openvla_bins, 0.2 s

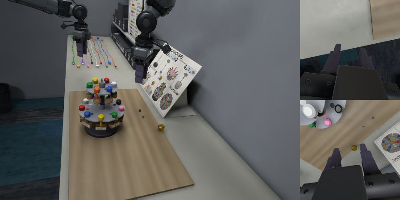R -35 -88 791, -12 87 47, 26 -43 86, 44. L -371 -257 1102, -12 87 48, -11 47 -88, 40. Base. Camera 537, 11 -87 -48

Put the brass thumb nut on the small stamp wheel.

152 163 139 124 156 142 118 128 128 128 128 128 128 108 128 128 128
